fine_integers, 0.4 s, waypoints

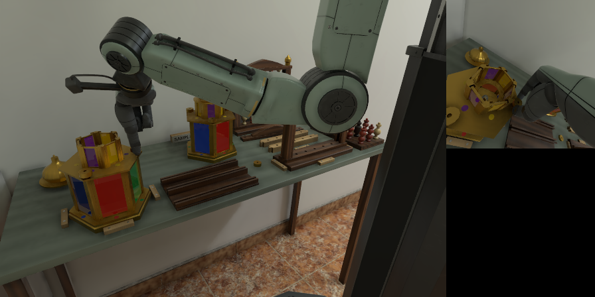R 497 -78 155, 0 -2 -100, 46 -89 2, 9, tips 19 37 149, 21 75 150, 9 54 83, -13 49 74. Base. Camera 201 469 423, 14 -89 -43, -99 -15 -1
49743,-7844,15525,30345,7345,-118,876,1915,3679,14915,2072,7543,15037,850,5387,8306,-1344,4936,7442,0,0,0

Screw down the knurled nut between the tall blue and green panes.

49800,-7777,15576,30351,7338,-113,1362,1049,3430,14916,2971,7826,15036,849,5383,8227,-1343,5033,7364,-3,0,5
